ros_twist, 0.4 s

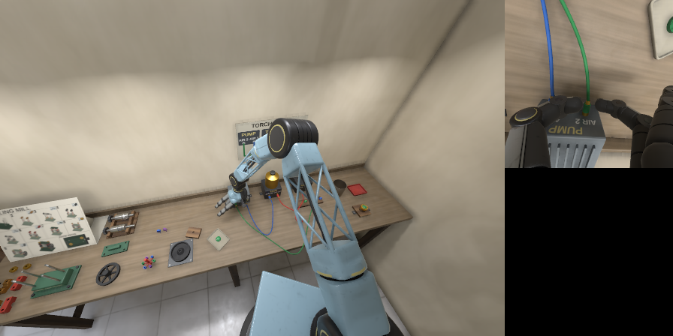R 570 481 866, -3 10 -99, -61 79 10, 19, tips 0 -22 158, 30 124 157, 0 20 160, -30 125 157. Base. Head 15 45. Camera 19 225 1814, 68 19 -71, 27 -96 0

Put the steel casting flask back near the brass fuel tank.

twist: {linear: {x: -0.009, y: -0.147, z: 0.167}, angular: {x: 0.02, y: -0.12, z: -0.11}}
gripper: {position: 0.038}
thumb: {thumb_x: 0.000, thumb_y: -0.026, thumb_z: -0.001}
index: {index_x: 0.000, index_y: 0.000, index_z: 0.000}
middle: {middle_x: 0.000, middle_y: 0.027, middle_z: -0.001}
ring: {ring_x: 0.000, ring_y: 0.000, ring_z: 0.000}
cmd_vel: {linear: {x: 0.000, y: 0.000}, angular: {z: 0.000}}
head: {pan: 0.00, tilt: 0.00}
